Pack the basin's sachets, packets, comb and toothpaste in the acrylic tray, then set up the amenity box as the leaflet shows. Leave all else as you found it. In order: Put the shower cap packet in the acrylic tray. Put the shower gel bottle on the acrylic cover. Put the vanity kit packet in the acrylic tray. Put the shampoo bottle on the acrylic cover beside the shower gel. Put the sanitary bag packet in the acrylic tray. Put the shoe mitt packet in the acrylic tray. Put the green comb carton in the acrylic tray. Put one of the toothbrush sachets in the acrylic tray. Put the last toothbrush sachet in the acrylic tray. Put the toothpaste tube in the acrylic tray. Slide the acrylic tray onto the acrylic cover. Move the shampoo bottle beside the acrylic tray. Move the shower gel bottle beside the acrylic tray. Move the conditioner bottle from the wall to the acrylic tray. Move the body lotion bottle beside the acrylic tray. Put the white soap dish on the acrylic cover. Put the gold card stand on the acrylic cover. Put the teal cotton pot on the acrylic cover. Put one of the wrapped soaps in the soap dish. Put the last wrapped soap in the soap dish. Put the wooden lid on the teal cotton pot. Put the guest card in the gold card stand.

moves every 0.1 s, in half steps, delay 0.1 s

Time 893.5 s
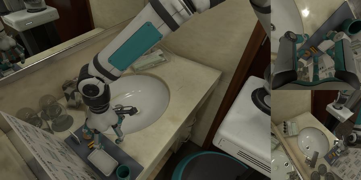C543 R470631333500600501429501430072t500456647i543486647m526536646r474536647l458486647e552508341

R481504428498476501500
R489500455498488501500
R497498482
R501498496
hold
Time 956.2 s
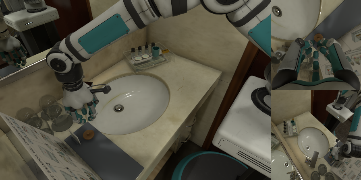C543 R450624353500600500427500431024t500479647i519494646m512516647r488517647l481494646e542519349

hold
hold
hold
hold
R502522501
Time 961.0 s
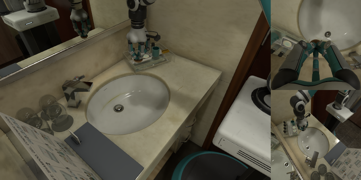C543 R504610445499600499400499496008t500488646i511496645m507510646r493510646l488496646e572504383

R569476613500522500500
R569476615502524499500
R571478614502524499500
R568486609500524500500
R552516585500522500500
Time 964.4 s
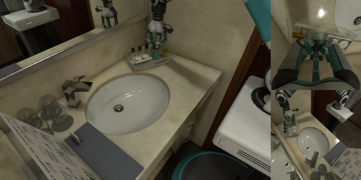C543 R527621483498600500404498527023t500480646i518494646m512516647r489516646l482494646e576516404

Ri501500501
Ri501500500l499500500
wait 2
R502474499t500496500i503499500m502502500r498503500l497499500
R499446496t500493500i507498500m504505500r496506500l493498500
R491422484501496502500t500491500i508497500m505507500r495507500l492497500
R479418464500492500500t500494500
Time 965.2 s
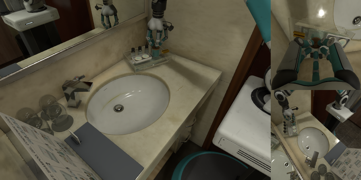C543 R526614483498600500404498527034t500474646i524492646m515520647r486520646l476493646e578513401

R456442430500490500500
R437478400499488498500
R426500384499488498500
R426504384500488500500
R428504384500488500500
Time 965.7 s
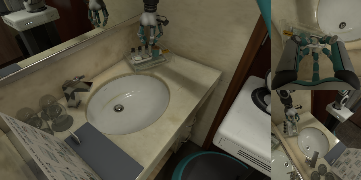C543 R511605460498600500401498517044t500470646i528491646m518524647r483524646l472491646e574505387

R428504384500488500500
R426504384498488501500
R427504386498488501500
R429504386498488501500
R429504386500488500500
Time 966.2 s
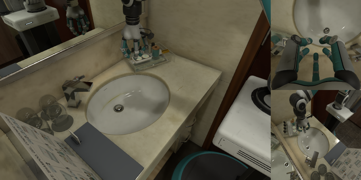C543 R491606430499600500400499506044t500470646i528491646m518524647r483524646l472491646e568503375

R429504386500488500500
R427506386498490501500
R429506386498490501500
R429504386498488501500
R429502386498488501500
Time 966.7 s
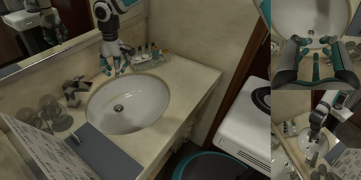C543 R473608402500600501400500497044t500470646i528491646m518524647r483524646l472491646e561505367

R429504386498488501500
R427506386501488502500
R429506386500488500500
R429508386498488501500
R430514389498488501500
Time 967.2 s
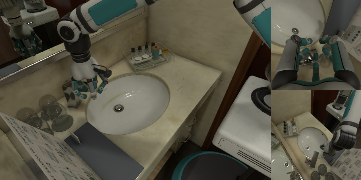C543 R451610368501600501401501484044t500470646i528491646m518524647r483524646l472491646e545515355

R438526402499490502500
R448538417499492502500
R466540443500494500500
R482534468500496500500
R494518485
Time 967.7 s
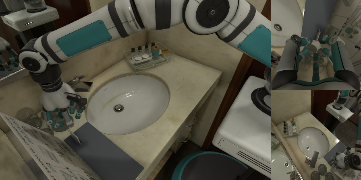C543 R437618347501600500403501477044t500470646i528491646m518524647r483524646l472491646e536527347

hold
hold
R502496501
hold
hold
hold
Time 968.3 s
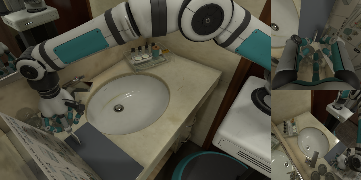C543 R436621346500600500403500476044t500470646i528491646m518524647r483524646l472491646e534529347

hold
hold
R504496501
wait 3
R502522501499500502500
R503550503
R505570503498498501500
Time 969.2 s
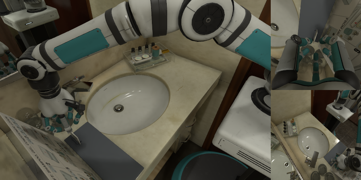C543 R436622346500600500403500476044t500470646i528491646m518524647r483524646l472491646e534529347

R502572501
R502558501
R502538501499500502500
R504516501
R504504501
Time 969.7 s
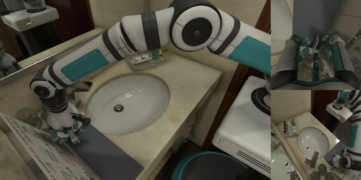C543 R436639346499600498403499476044t500470646i528491646m518524647r483524646l472491646e531536347

hold
hold
Rt500501500i499501500m499498500r501499500l501501500
Rt500505500i495502500m497495500r503496500l505502500
Rt500508500i492503500m495493500r505493500l508503500
Rt500510500i490503500m494491500r506491500l510503500
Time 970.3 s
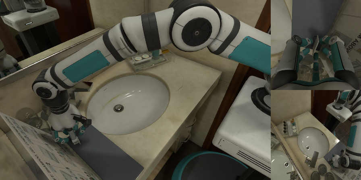C543 R436639346499600498403498476035t500474646i525492647m515521647r485521647l475492647e531536347

Rt500511500i489503500m493491500r507491500l511503500
Rt500511500i489504500m493491500r507491500l511503500
Rt500503499i495502498m496495498r503496498l505502498
Rt500501500i498501499m499498499r501499499l502501499
Rt500499500i497500500m498498500r501497500l501501500
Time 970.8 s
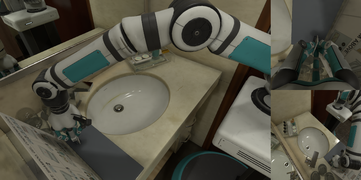C543 R436639346499600498403498476013t500485646i514496646m508511646r492512646l486495646e531536347

Rt500504498i495501498m497496498r502496498l505502498
Rt500508496i489503494m494491494r506491494l511504494
Rt500511494i485504490m491488490r509487490l515505490
Ri487503492m492489492r507488492
Rl512506493
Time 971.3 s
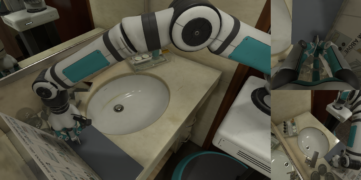C543 R436639346499600498403498476005t500488645i511497645m505507644r494509645l489495645e531536347

Ri488503493
Rr507489493l511506493
hold
R502494501
R502474501
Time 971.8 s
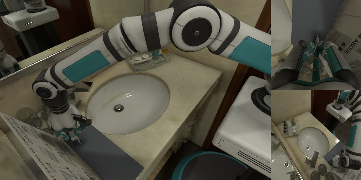C543 R436639346499600498403499476005t500488645i511497645m505507645r494509645l489495645e531535347

R504448501500504500500
R507416504500516500500
R512398513500526500500t500507496r507488491l510507493
R538420549500534500500
R565456587499538498500
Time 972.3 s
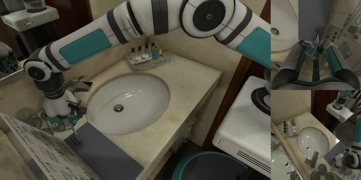C543 R438621348498600499401498489005t500488645i511497645m505507645r494509645l489496645e535528348

R580480608499540498500
R582486609499540498500
R582488609501540498500i487503492r508488491
R582488609502538499500
R582490609500538500500
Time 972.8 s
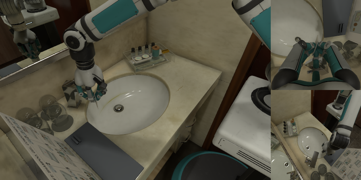C543 R461617379499600499404499529005t500488645i511497645m505507645r494509645l489496645e552510360

R582490609499540498500
R580488610501540498500
R580488608501538498500i486502492l509507494
R582488607502538499500
R582490609500540500500
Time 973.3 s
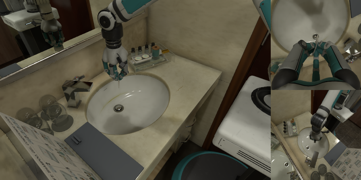C543 R482614408499600499421500561005t500488645i511497645m505507645r494509645l489496645e564503370

R582490609499540498500
R580490610501538498500
R580490608502538499500
R582488607502540499500
R582488609502540499500t500506497i485502491r508487490l508508494
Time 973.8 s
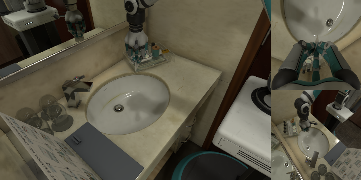C543 R503612437499600499448500585005t500488645i511497645m505507645r494509645l489496645e573502379

R582490609501538498500
R580490610499538498500
R580490610500540500500
R580490610502540499500
R582490607502538499500
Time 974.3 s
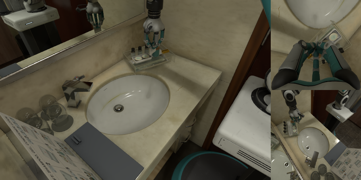C543 R524610467499600499482501598005t500487646i510497645m505507645r494509645l489496645e579505391

R582490607502538499500
R578498602502538499500
R561526580502536499500
R541554553502530499500
R518558526502520499500i485503490l507508495
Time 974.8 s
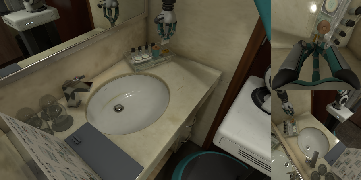C543 R541612489499600500512500599005t500487646i510497645m505507645r494509645l489496645e583512402

R506546507502510499500
R501524498502504499500
R501506496500502500500i484502490r507490493l508508495
hold
hold
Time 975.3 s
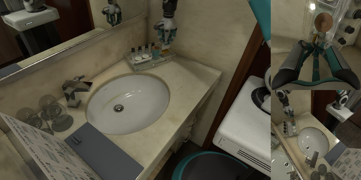C543 R542621491500600500520500598005t500487646i510497645m505507645r494509645l489496646e582516407

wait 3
R499498498
R499500496
hold
R501498498
hold
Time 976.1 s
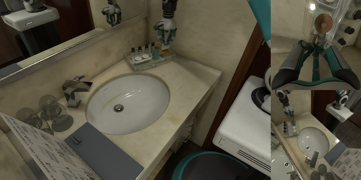C543 R542621491500600500520500598006t500487646i510497645m505507645r494509645l489496646e582516407

hold
R498500499500500494500t500506497i484502489l507509494
R494504500500500487500
R493506498500500487500
R498506499
R501504498501500498500
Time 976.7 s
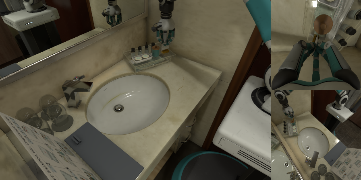C543 R541622491507600500520498598006t500487646i510497645m505507645r494509645l489496646e579518408

hold
R503500495
R503500495
R503500495
R503498495
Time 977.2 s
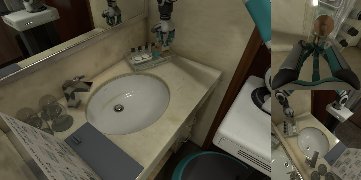C543 R541623490507600501520498598006t500487646i510497645m505507645r494509645l489496646e579518407

R501500498
R502502499
R502504501499500502500
R505506503496500507500
R505510503495500510500
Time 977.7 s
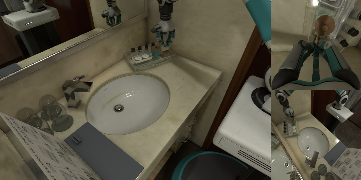C543 R541623490507600500520498598005t500487646i510497644m505507645r494509645l489496645e579518408

R505512503495500510500
R504512501498500507500
Rt500505498i484503490r507489492
hold
hold
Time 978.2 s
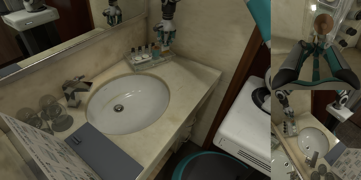C543 R542624491500600498520502598005t500488645i510497644m505507645r495509645l489496645e581519409

R503504497l507508496
R503496497
R502492499
R502488499
hold
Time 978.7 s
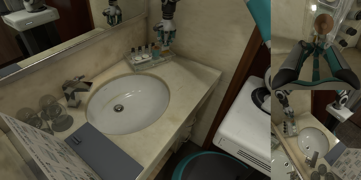C543 R542623491500600497520503598006t500487646i510497645m505507645r494509645l489496646e581518409

R501494498t500507496i488503493l511507492
hold
Ri487503492l509508494
Rt500506497i486503491r507488491l508508494
hold
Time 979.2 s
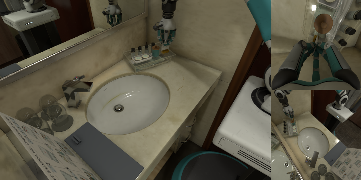C543 R542622491500600497520502598005t500487646i511497645m505507645r495509645l489496646e582518408

hold
R499498498500502494500i488503493r508487491
R499498496503502489500
R498500494503502489500
R498502494502502493500
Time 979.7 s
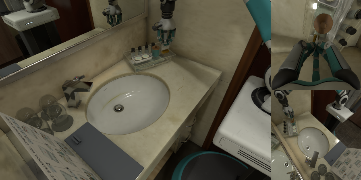C543 R542622491504600498521501598005t500487646i511497645m505507645r495509645l489496646e580518408

R501504498
R502504499
R501502502
R499500502
R499500502
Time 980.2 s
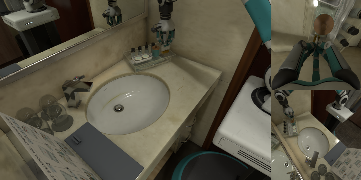C543 R541623491507600499522499598005t500487646i511497645m505507645r495509645l489496646e579519409

hold
hold
R502500499
R504502499499500502500r508487490
R506506498498500507500
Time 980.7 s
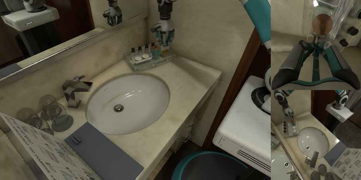C543 R541623491507600499521500598005t500487646i511497645m505507645r495509645l489496646e579520409

R508508500497500509500
R506506500495500510500
R504502501496500507500
hold
hold
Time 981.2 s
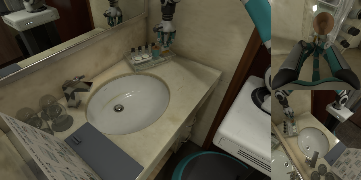C543 R542625492501600495521504598005t500487646i511497645m506507645r495509645l489496646e581520410

hold
Rt500503498i494502496m496495496r504493495l504504497
Rt500501500i499500500m500499500r500499500l501500500
Rt500499500i501500500m500501500r500501500l499500500
Rr500501500
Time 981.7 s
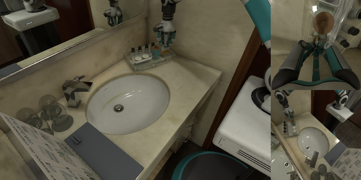C543 R542625492500600495521504598008t500486647i512497646m506508645r494510645l488495646e581520410

Rt500499499i500499499m500500499r500500499l499501499
Ri501499499m500500499r500500499l499501499
Rt500495500i504498500m503503500r497503500l495499500
Rt500490500i508497501m506508501r494507501l490498500
Ri508497501m506509501r494507501l489498501
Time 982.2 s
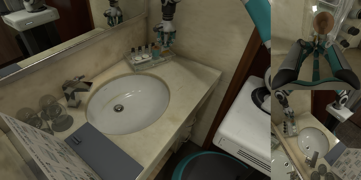C543 R542625492500600495521504598018t500480646i516495645m509512645r491514645l483494646e581520410

Rt500495500l493499501
Rr497503501l497500501
Ri502499501m501502501
Rt500501500
Rl501500500
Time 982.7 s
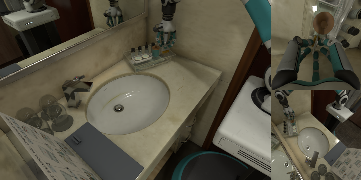C543 R542625492500600495521504598031t500476646i523493647m514519647r486519647l477493647e581520410

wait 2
R501478498t500496501i504499500m502503500r497503500l497499500
R501454498t500493501i507498500m504506500r495506500l493498500
R501434498t500490500i509497500m506508500r494508500l490497500
R503426495
R513418473
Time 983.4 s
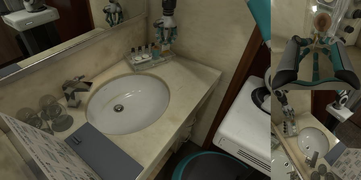C543 R542617492500600496521504598043t500470647i528491647m517524647r482524647l472491646e582517408

R527416444i502499500
R537434422
R540458417
R532476432
R522484454
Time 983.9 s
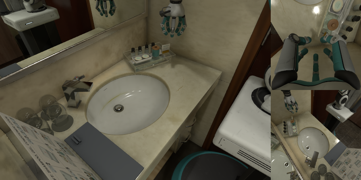C543 R549600477500600496521504598052t500466646i532490647m520527647r480527647l467490647e589502393

R512494478
hold
hold
hold
hold
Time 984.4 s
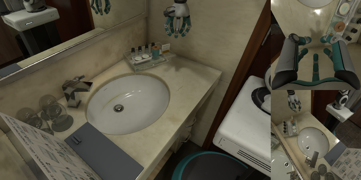C543 R552598471500600496521504598052t500466646i532489647m520528647r480527647l467490647e592499388

R501498498
hold
hold
hold
hold
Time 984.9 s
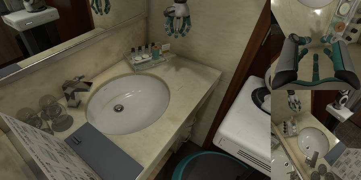C543 R552598471500600495521504598052t500466646i532489647m520528647r480527647l467490647e592499388

hold
hold
hold
hold
hold
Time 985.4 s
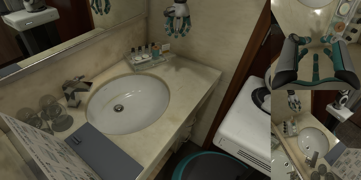C543 R552598471500600495521504598052t500466646i532489647m520528647r480527647l467490647e592499388

done
